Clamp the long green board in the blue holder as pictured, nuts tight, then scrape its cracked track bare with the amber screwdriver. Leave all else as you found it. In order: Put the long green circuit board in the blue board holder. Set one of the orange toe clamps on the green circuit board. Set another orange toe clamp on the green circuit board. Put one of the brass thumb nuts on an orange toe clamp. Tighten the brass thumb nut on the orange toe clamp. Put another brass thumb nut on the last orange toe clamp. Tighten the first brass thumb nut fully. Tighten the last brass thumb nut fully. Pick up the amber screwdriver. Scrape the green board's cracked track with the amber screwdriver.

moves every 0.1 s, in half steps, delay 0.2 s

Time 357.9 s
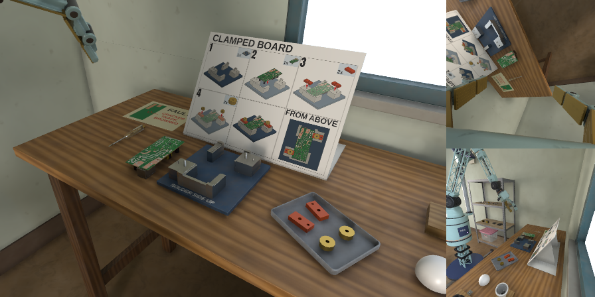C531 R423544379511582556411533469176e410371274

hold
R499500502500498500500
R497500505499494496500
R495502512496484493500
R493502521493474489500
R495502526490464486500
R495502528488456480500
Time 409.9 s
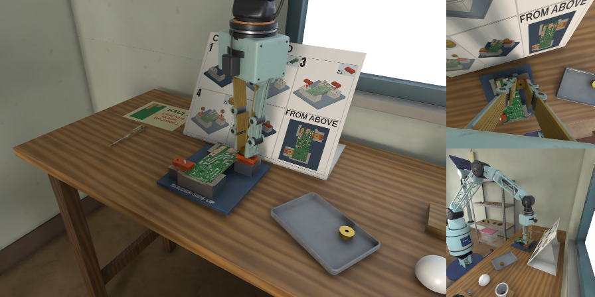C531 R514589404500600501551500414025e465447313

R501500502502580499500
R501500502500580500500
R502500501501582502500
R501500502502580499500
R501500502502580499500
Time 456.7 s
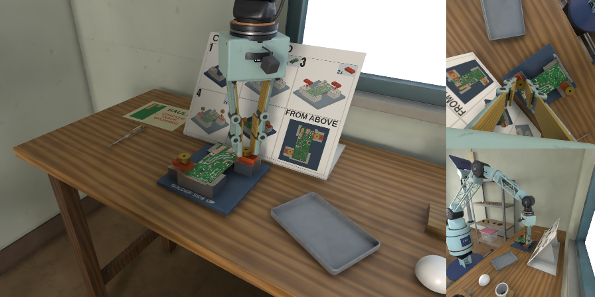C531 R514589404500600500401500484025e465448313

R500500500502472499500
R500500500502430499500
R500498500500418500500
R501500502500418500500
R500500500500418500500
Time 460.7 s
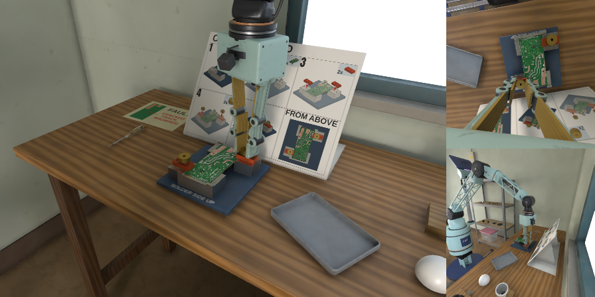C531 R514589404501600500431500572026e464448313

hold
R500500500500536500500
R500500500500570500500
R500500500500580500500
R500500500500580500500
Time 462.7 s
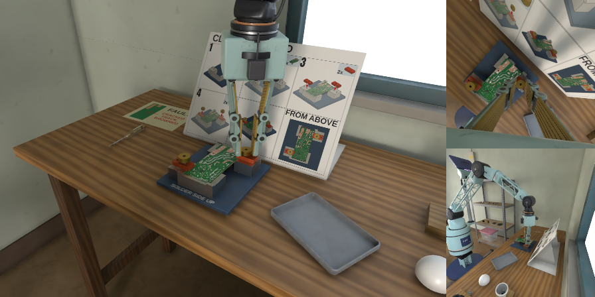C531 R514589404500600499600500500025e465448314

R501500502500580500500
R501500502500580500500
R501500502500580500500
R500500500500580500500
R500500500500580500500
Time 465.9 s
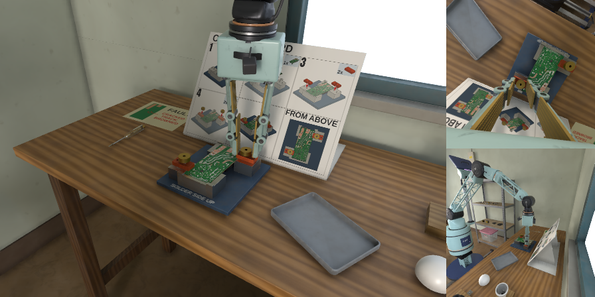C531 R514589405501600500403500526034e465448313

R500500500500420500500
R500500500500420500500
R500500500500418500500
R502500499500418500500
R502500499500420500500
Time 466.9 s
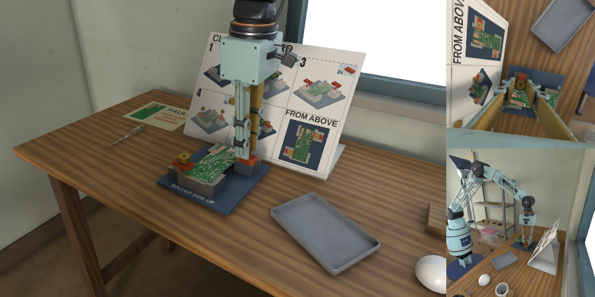C531 R514589404500600501459501409034e465447313

R500500500498420501500
R500500500498420501479
R500502500500420500500
R500500500500422500500
R500500500500448500500
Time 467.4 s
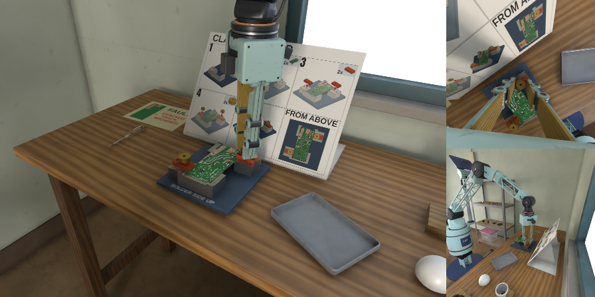C531 R514589405499600500534500406031e465448314

R500500500500480500500
hold
hold
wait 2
R500500500500534500500
R500500500500570500500
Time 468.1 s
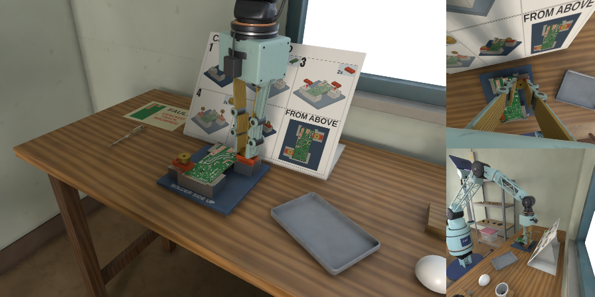C531 R514589404500600500562500421025e465448314

R500500500500582500500
R500500500500582500500
R500500500500582500500
R500500500500492500500
R500500500500458500500
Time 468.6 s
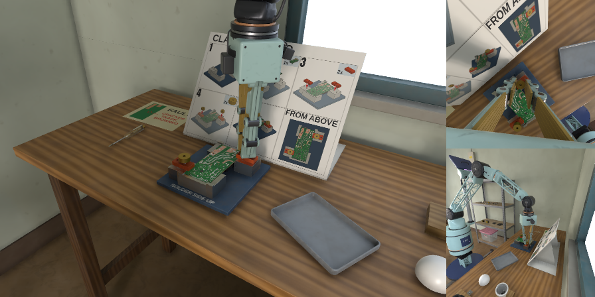C531 R514589404500600500510500401025e465448313

hold
hold
hold
R500500500500532500500
R500500500500566500500
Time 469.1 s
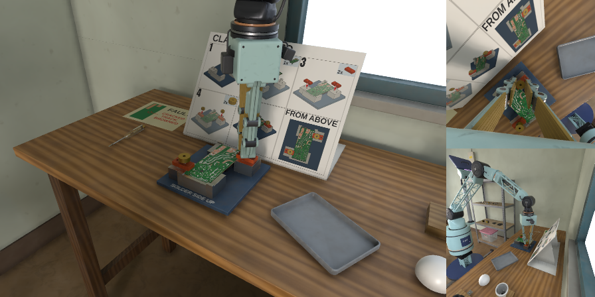C531 R514589404500600500513500401025e465448313

R500500500500582500500
R500500500500584500500
R500500500500580500500
R500500500500554500500
hold
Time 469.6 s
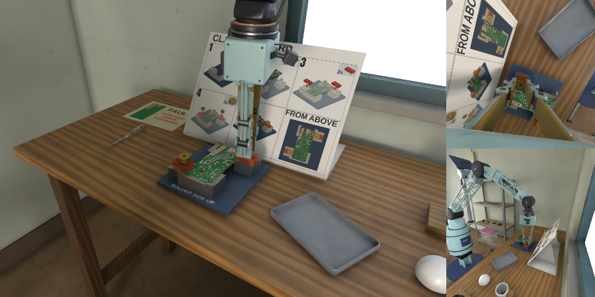C531 R514589404500600500459500409026e465448313

R500500500500506500500
hold
hold
R500500500500502500510
hold
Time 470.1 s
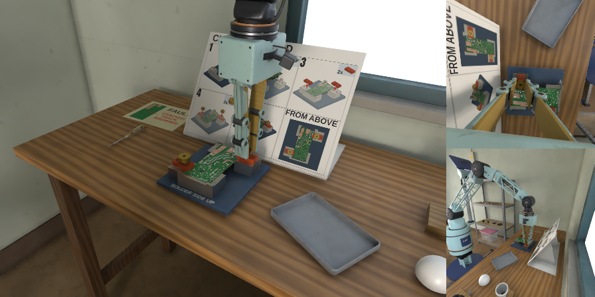C531 R514589404500600500439500421025e465448313

hold
hold
R500498500500500500500
R500488500500492500500
R498474501500482500500
R496470499502464499500
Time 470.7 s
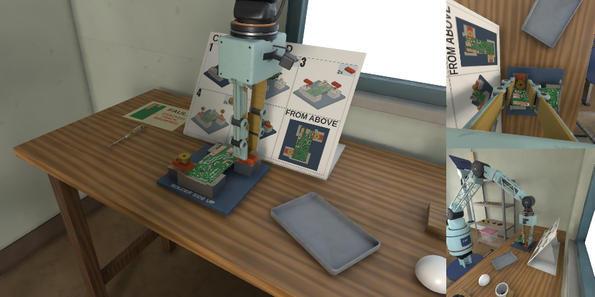C531 R514589404500600500439500421036e465448313

R491476498502442499500
R487482497501426498500
R485484498501420498500
R482486497499420498500
R480490495499418498500
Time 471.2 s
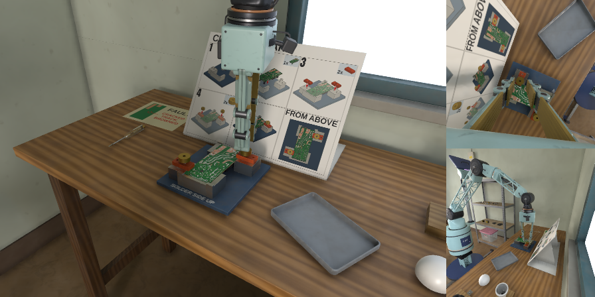C531 R513583404500600502477502403036e463444311

R478490494499418498500
R478488494500420500500
R476492496498420501500
R476496496498418499500
R478496496499418498500
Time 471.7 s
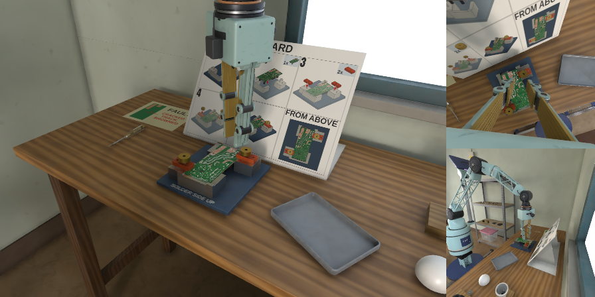C531 R507580403501600503552502414036e459439308

R478494494499420498500
R478494494498420499500
R476496494498418501500
R478498494498418501500
R476498494499418498500
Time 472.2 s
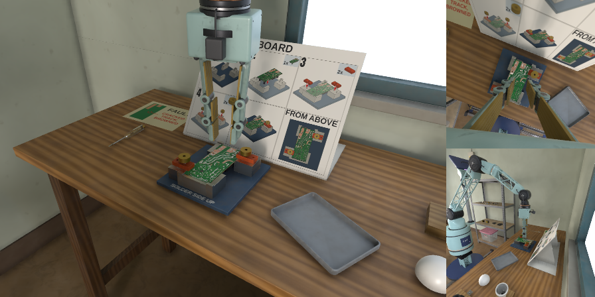C531 R501578401501600502597499476036e455436306

R476500496499420498500
R476498496498420499500
R478498494498420501500
R476500494498418501500
R478502494498418501500
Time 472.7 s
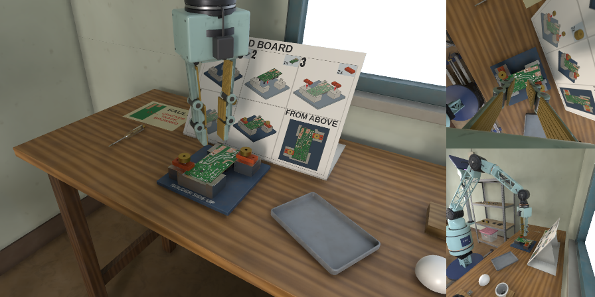C531 R494578400501600502586498551036e451434305

R476502494498418499500
R476502494499418498500
R476504494500420500500
R478504494498420501500
R478504496498420501500
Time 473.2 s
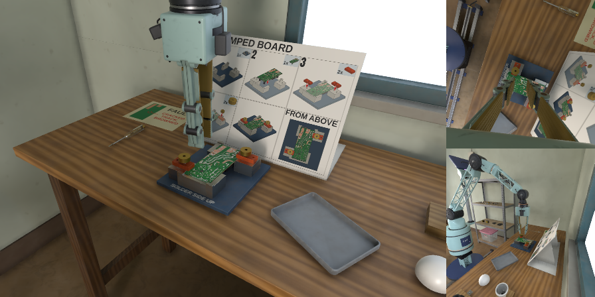C531 R488578398501600502525498597036e448431304

R478506496498418501500
R480508495498420501500
R480510495498424501500
R484514496498430501500
R491516498498446501500
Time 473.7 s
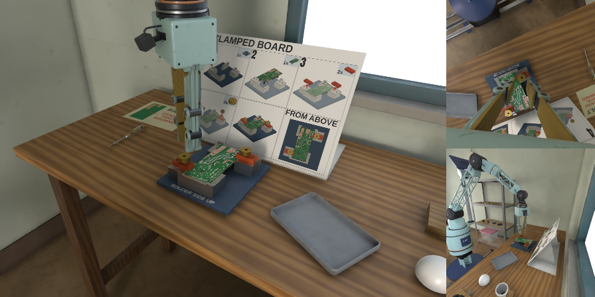C531 R482580396500600501450500586036e445431304

R496518499500466500500
R498514499500484500500
hold
hold
R500500500501500502500
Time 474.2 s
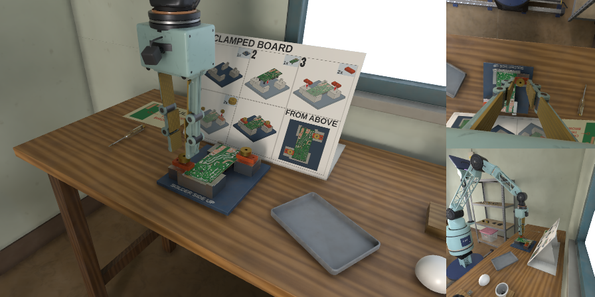C531 R479584396501600500418501557036e444432306

R500500500
hold
hold
hold
R502510499
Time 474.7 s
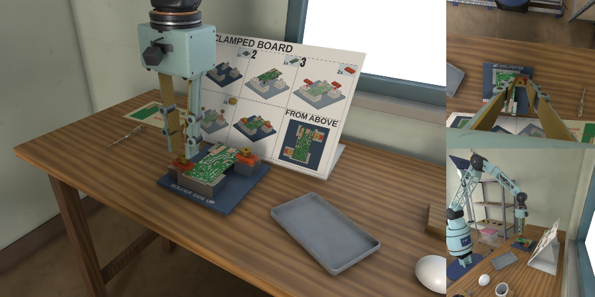C531 R479584396500600500418500557036e445432306

R502518499
R500522500499502498500
R500516500
R500510500
hold
hold
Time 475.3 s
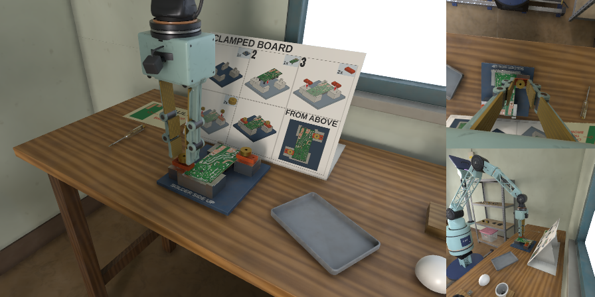C531 R479588396501600500418501557036e445433307

R500498500500500500487
hold
hold
hold
hold
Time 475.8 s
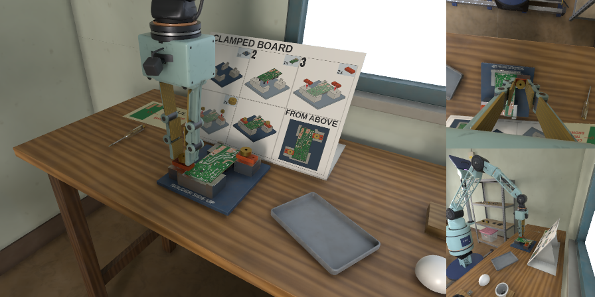C531 R480588396501600500418501557026e445433307

hold
R500500500500534500500
R500500500500568500500
R500500500500580500500
R500500500500580500500
R500500500500580500500
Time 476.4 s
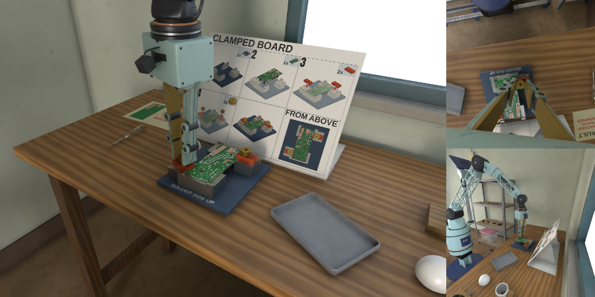C531 R479588396500600499441501581026e445433308

R500500500500580500500
R500500500500580500500
R500500500500580500500
R500500500500580500500
R500500500500580500500
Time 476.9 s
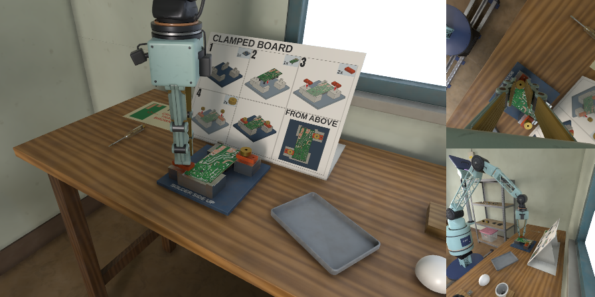C531 R480588396500600499514501599026e445434308

R500500500500580500500
R500500500500580500500
R500500500500580500500
R500500500500580500500
R500500500500580500500
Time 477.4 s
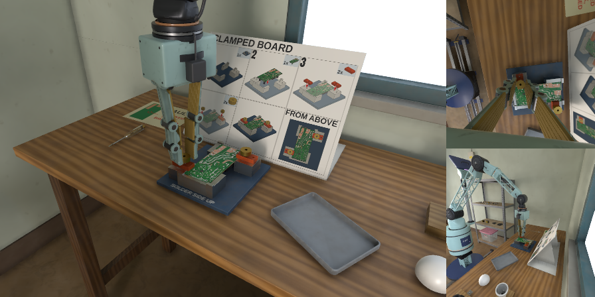C531 R480588396499600500579501561026e446434308

R500500500500580500500
R499500498500580500500
R499500498500580500500
R500500500500580500500
R500500500498580501500
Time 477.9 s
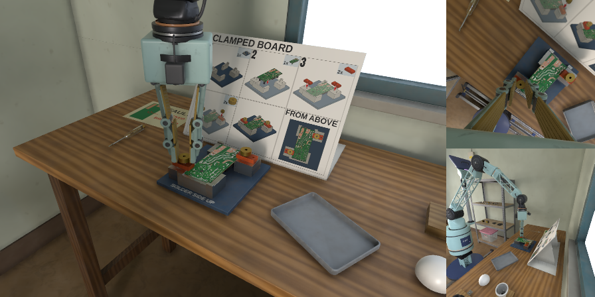C531 R480588396499600500599501489026e446433307

R500500500498580501500
R500500500500580500500
R500500500502580499500
R500500500500580500500
R500502500498580501500
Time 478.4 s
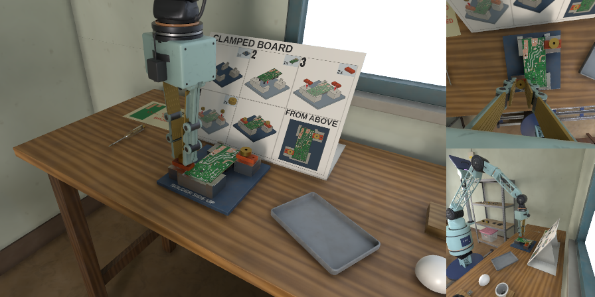C531 R480588396500600500564501423026e446433307

R500502500500580500500
R500500500502580499500
R500500500500580500500
R500500500501582502500
R500500500501580502500
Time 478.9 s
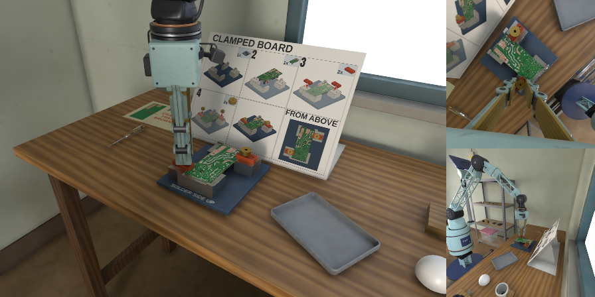C531 R480588396501600501493501400026e445433307

R500500500500580500500
R500500500500580500500
R498500501500580500500
R500500500500580500500
R500500500500580500500
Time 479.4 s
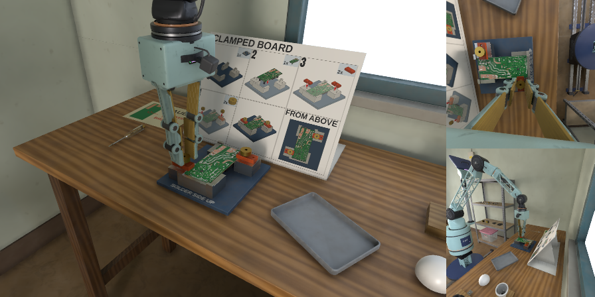C531 R480589396500600500425500434026e445433307

R500500500502580499500
R500500500502580499500
R500500500500554500510
R501500502498492501508
R500500500500440500500
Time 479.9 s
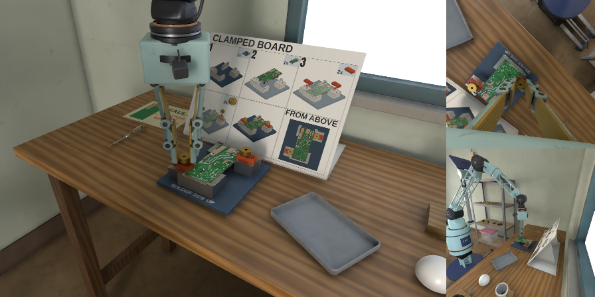C531 R480589396501600501400501502026e445433307

R500502500500420500500
R500500500500418500500
R501500502500418500500
R500500500500418500500
R500500500500420500500
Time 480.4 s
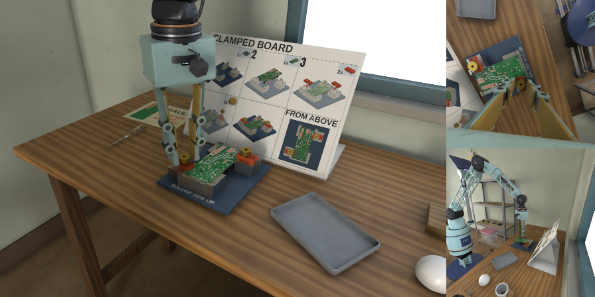C531 R480589396500600500415500447034e445433307

R500500500500420500500
R500500500500420500500
R500500500500420500500
R500500500500420500500
R500500500500420500500
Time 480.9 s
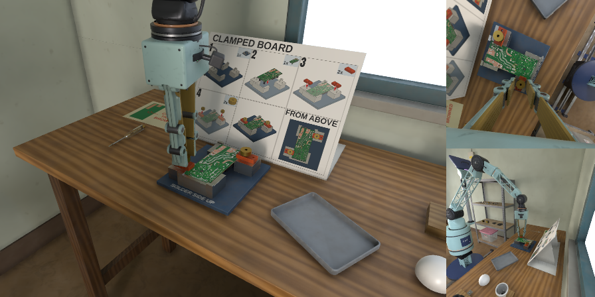C531 R480589396500600501477501403034e445433307

R500500500500420500500
R500500500500420500500
R500500500500420500500
R500500500500420500500
R500500500500420500500
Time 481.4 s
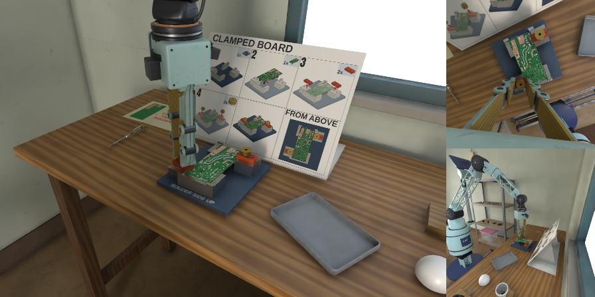C531 R480589396500600501551501414034e445433307

R500498500500420500500
R500500500500420500500
R500500500500420500500
R500500500500420500500
R500500500500418500500
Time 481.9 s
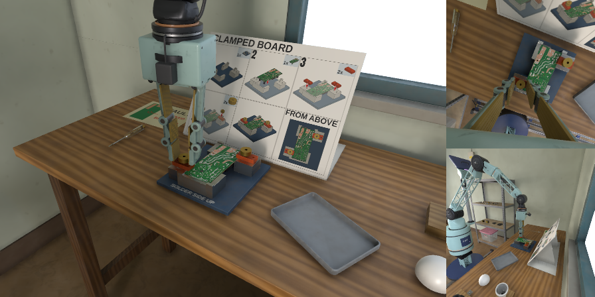C531 R480589396499600500596501474034e446433307

R500500500500420500500
R500500500499420498500
R500500500499420498500
R500500500500420500500
R500500500500420500500
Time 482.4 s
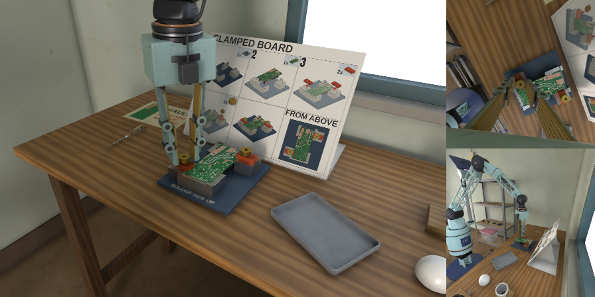C531 R480589396500600500587500549034e446434308

R500500500500420500500
R500500500500420500500
R500500500500420500500
R499500498500420500500
R500500500500420500500
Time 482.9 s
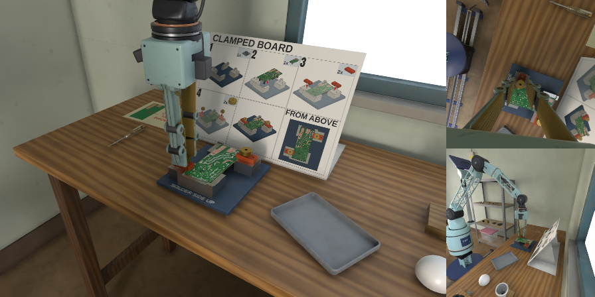C531 R480589396500600500528500596034e445434308

R500500500500420500500
R500500500500420500500
R500500500500420500500
R500500500500420500500
R500500500500420500488
